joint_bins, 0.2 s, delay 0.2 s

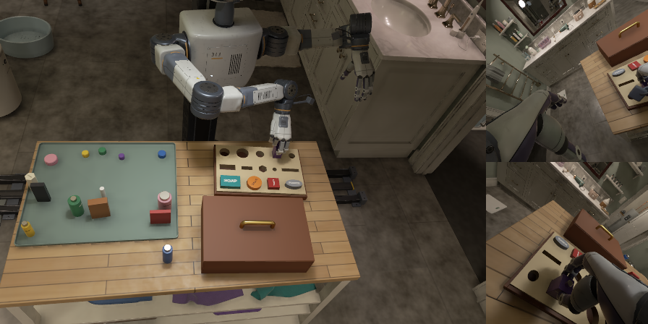R joints 98 -7 -97 98 -115 100 -61, 452 132 85, 0 -1 -100, 96 -28 0, 27, tips 15 26 124, 24 68 125, 6 68 125, -10 43 56, -22 42 51. L joints 93 88 -49 121 93 -97 33, 400 391 299, 0 0 -100, -100 0 0, 96, tips 15 12 123, 21 -106 124, 4 -106 125, -13 -107 122, -28 -104 102. Torso joints 622. Base. Camera 1244 -475 1153, -55 32 -77, 33 93 15

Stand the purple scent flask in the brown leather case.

123 128 128 128 123 130 128 33 128 128 128 128 128 128 128 128 128 128 128 128 128 128 128 128 128 128 128 128 128 128 255 128 128 128 128 128 128 128 128 128 128 128 128 128 128 128 128 128 128 128
